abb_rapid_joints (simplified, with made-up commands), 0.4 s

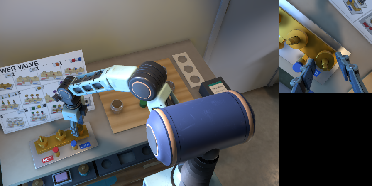R joints -32 34 10 95 -8 51 -11, 436 332 72, 1 0 -100, 83 -56 1, 52. Torso joints 348. Base. Camera -262 390 1193, 55 -27 -79, -39 -92 5
MoveAbsJ [-32.2,34.0,10.0,95.0,-7.6,51.3,-10.7], v10, fine, tool0;
g_MoveTo 52.3;
Set_torso [347.8];
Set_base [0.0,0.0,0.0];

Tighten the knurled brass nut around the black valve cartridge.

MoveAbsJ [-32.2,34.0,9.9,95.0,-7.5,51.2,-10.7], v10, fine, tool0;
g_MoveTo 32.3;
Set_base [-0.1,-0.1,0.0];
